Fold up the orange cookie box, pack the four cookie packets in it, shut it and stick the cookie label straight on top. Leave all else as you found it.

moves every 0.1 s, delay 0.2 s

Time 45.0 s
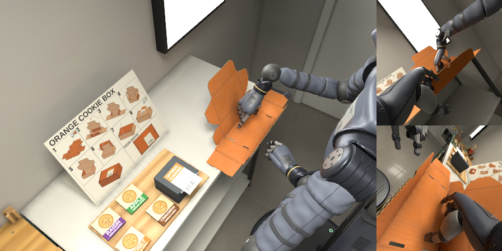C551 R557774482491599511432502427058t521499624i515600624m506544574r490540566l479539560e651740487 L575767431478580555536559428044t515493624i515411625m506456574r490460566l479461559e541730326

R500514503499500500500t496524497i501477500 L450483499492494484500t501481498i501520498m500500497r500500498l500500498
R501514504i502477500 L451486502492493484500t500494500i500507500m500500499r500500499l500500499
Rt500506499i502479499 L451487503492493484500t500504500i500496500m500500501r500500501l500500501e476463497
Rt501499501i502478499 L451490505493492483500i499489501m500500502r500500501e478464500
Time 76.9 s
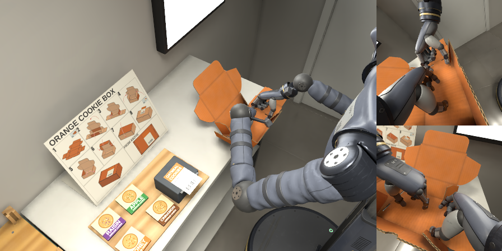C551 R571773483473589463420500559033t516514624i515582625m506543574r490541566l478539560e675746453 L556774469501600501459501409029t515482624i515419625m506457574r491460566l479461560e541732369

R477495510t500495501 Lt501496500
R476481512 Lt501498500i501509499
R489464510t499498500 Lt500501501
R505456512t499500500 Lt500503501
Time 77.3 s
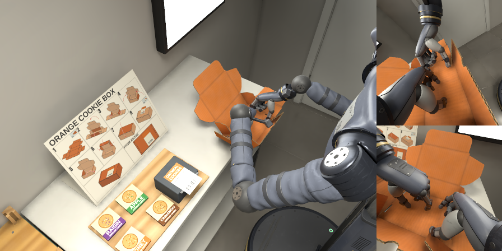C551 R568772484473589462420500559035t516513625i515582625m506543574r490541566l478539560e671747455 L557774469501600501459502409023t515477623i515421625m506457574r491460566l479461560e541732369

R517459518t499500499 Lt500505501i500506500
R524467525499499500500 Lt500507502i500505500
R528475531498498501500t499499500i500501500 Lt500508502
R528488533495495502500t499496500i500504500e518488521 Lt500509502i500503500
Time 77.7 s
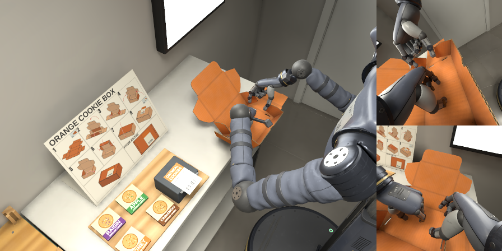C551 R568756489473589463420500560036t515511625i515582625m506543574r490541566l478539560e668746463 L556774469501600501459502409022t515477623i515423625m506457574r491460566l479461560e541732369

R526501534492490503500t500499500i500501500e515489519 Lt500511501i500502500
R522509533489488505500t500494500i500506500 Lt500512501i500501500
R518513530488487506500t500499500i500501500 Lt500513501i500500501
R515515527488487506500t500492500i500507500 Lt500514501i500499500
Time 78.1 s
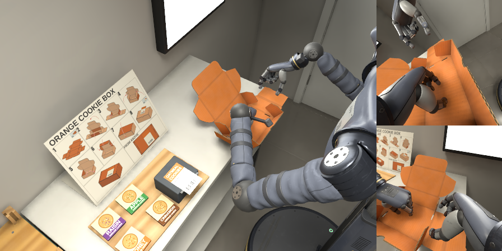C551 R581750502473585455415502553040t515509624i515585625m506543574r490541566l478539560e675742472 L557774469501600501459501409022t515478623i515425625m506457574r491460566l479461560e541732369

R514515526489487505500 Lt500515501i500497500
R510511519492490504500t500495500 Lt500515501
R504505509 Lt500515501i500496500
R500502502 Li500496501
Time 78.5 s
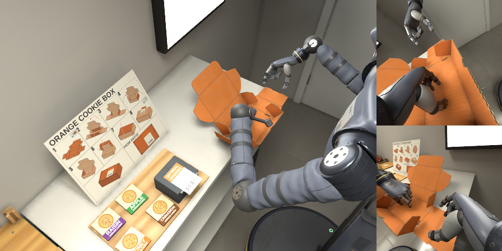C551 R589755515478572434406501533050t515502624i515591625m506543574r490541566l478539560e674737483 L557774469501600501459501409026t515482623i515425625m506457574r491460566l479461560e541732369

Lt500512501i500495501
Li500495501
Lt500508501i500494501
Lt500506500
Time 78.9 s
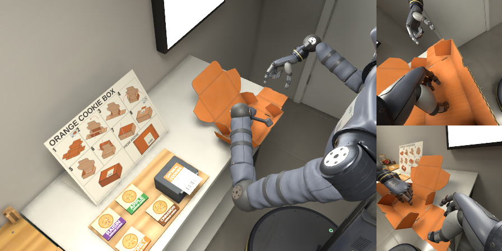C551 R590756515478571433405501531051t515501624i515592625m506543574r490541566l478539560e674737483 L556774469501600500459501409033t515488624i515424625m506457574r491460566l479461560e541732369

R498501502 Lt499503500i499494500
Lt500501500i499493500
R498501502 Lt500499500
Lt500498500i499493500
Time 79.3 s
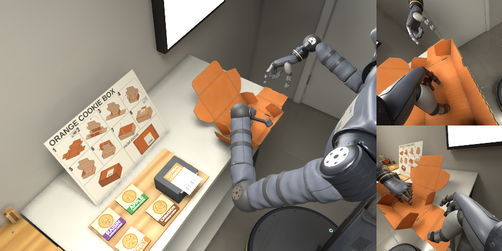C551 R590756516478571433405501532051t515501624i515592625m506543574r490541566l478539560e674737483 L556774469501600500459501409038t515493625i515423625m506457574r491460566l479461560e541732369

Lt500497500
Ri500501500 Lt500495500
Rt500496500i501506499m500501504r500500501 Lt500495500i499493500
Rt500484497i502518494m499508519r499500512l500500502 Lt501494501
Rt500473491i504529487m497541539r497520539l499505527 Lt501493501
Rt500469484i505529485m496573532r494560547l495536545 Lt501492501i500494501
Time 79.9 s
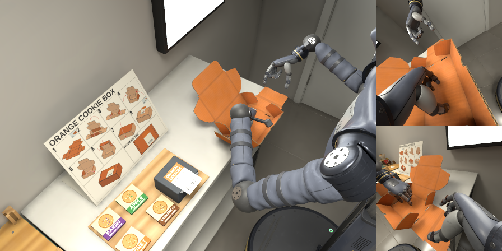C551 R590756516478571433405501532053t515500624i515593625m506544575r490540566l478539560e674737483 L556774468501600500459500409037t515491624i515421625m506457574r491460566l479461560e540732369

Rt499477485i504521487m495573514r497585526l491577528 Lt500491500
Rt500489491m502545498r500567503l489578500 Lt501490500i501497501
Rm502522493l495549482 Lt500489499i500498500
Rt501498497r502514493l500518485 Li500499500
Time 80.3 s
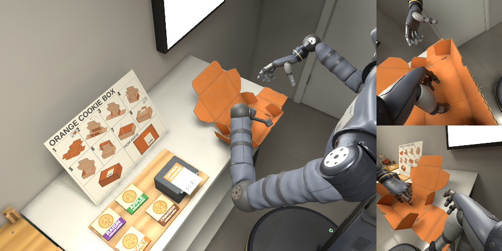C551 R590756516478571433405501532096t515470612i520626610m502608615r485592617l474572605e674737483 L556774468501600500459500409038t515491625i515418626m506457574r491460566l479461560e540732369

R498502502499500500500t500499498m501506497l501507492 Lt501488499
R491508502493501503500t499499499r500505497 Li500501500
R482514501486502506500t500500499 Lt501486499
R476518500482503507500 Li500502500
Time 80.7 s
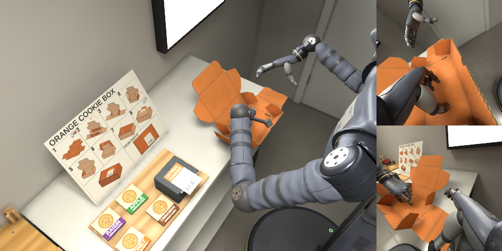C551 R589756516478571433405501532096t515464607i521629607m504630609r488630606l469624585e673737483 L556774468501600500459500409038t515490625i515417626m506457574r491460566l479461560e540732369

R476519500482503507500t501500500 Lt501485499i500503500
R477519500482503507500 Li501504500
R476518499483502507500 Lt502484498
R475516493486501507500 Lt502483498i501505500
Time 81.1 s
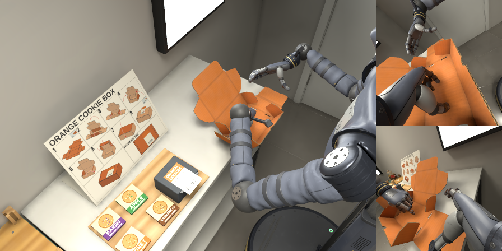C551 R580762515468548418407499535096t515464606i521629607m504630608r488631605l470623586e661741482 L556774468501600500459500409038t515490625i515417625m506457574r491460566l479461560e540732369

R474514486490500507500 Lt502483498i501506500
R476510478495499506500
R481505474500498504500 Li501506500
R498501474502499503500
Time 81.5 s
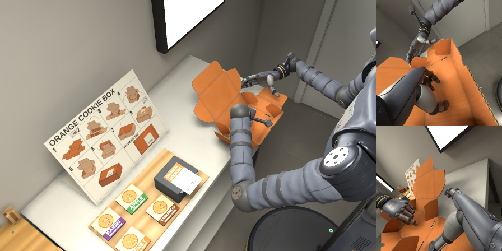C551 R570767511464529411407497537096t515464606i521629607m504630608r488631605l470623586e652743481 L556774468501600500459501409031t516484624i515419625m506457574r491460566l479461560e540732369

R516500476501501502500 Lt500495500i500506500
R526499477501503501500 Lt499498501
R526498478501504502500i501500500 Lt499500501i500506500
R515500481500509502500 Lt499502501
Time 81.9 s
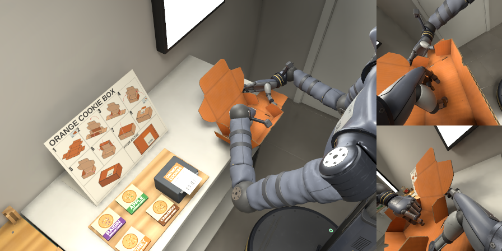C551 R569768500464528411407492536096t515464606i520630607m504630608r488631605l470623586e654746472 L556774469502600501459502409023t517477623i515419625m506457574r491460566l479461560e541732369

R503502484499515502500t500503503m500497503r500497503l500499501e522502464 Lt499503501i501506500
R495503491499515501500t500506504i500496503m500498501r500494505l501497503e517500474 Lt499505501
R492504497499511501500t500514509i499490506m500495502e509500486 Lt499506501
R492506502499506501500t500523513i499485509m500493502e502500497 Lt499507501
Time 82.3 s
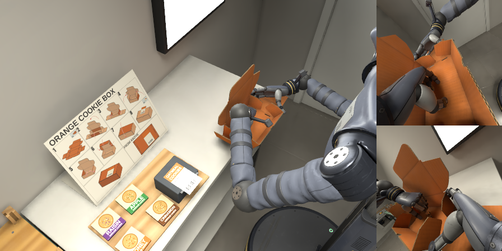C551 R575768491448527419415489551096t515465608i521631606m504629610r488629606l470622587e667748455 L556774469501600501459501409024t516478624i515421625m506457574r491460566l479461560e541732369

R492508503t501519511i499491505m500495502e500500504 Lt499508501
R493510502500501500500t500512506i500496502r500498502l500501499e500499506 Lt499508501
R495512500t497503502i500501500m500500501r500497502e501499504 Lt499508501i501502500
R496511500t495499500i500503499m500502500l500500501 Lt499509501i501501500
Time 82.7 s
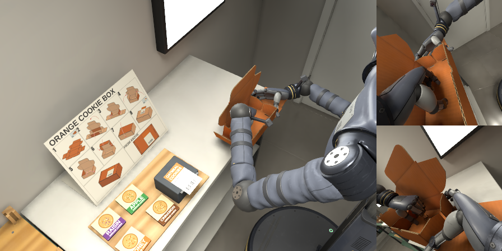C551 R573769492442526423419488557096t517475615i521621612m504623611r488625610l471618591e668747455 L556774469501600501459501409025t516481624i515424625m506457574r491460566l479461560e541732369

Rt497497499m500503500l499501499 Lt499510502i501500501
Rt498499499m500501500r500498501l499500500 Lt500511502
Rt500501500i500499501 Lt501513501i501499500
Rt500502502m500499501r500499501 Lt501514501i501498500
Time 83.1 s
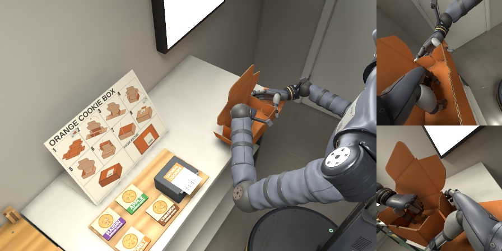C551 R573770492442528424419487557096t515473614i521624611m504624612r488622611l473616593e669747456 L557774469501600501459501409024t514480624i515424625m506457574r491460566l479461560e541732369

Rt500503502 Lt501515501
Lt501516501i500497500
Rt499504502r500499501 Lt501517500i499496500
hold
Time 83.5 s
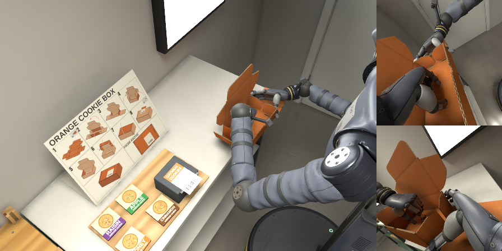C551 R573771492441529424419486557096t516471613i521624611m504624613r488621612l473616593e669747456 L557774469501600500459501409025t515480624i516424626m506457574r491460566l479461560e541732369

L497513496t501518500
L496506496t502516500
L496497497i500498500
Rt499502501i500498501l499500500 L496483498500500500500t501504500
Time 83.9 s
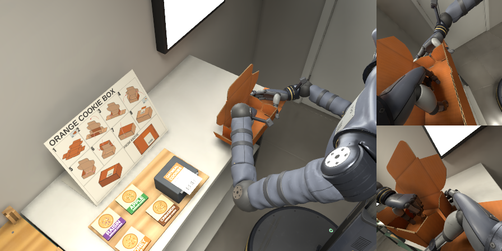C551 R573771492441529424419486557096t516472613i521624611m504624613r488620613l473616593e669747456 L557774469501600500459501409032t515486624i515421625m506457574r491460566l479461560e541732369

R498507500 L498469500500501500500t499497500i500502500
Ri500497502 L498460500500502500500t500480500i502517498m500500498r500500498l500500498
L497455499500503500500t499498500i500493500m500500501r499500500l500501500
Rt500501501 L493454494m500500501
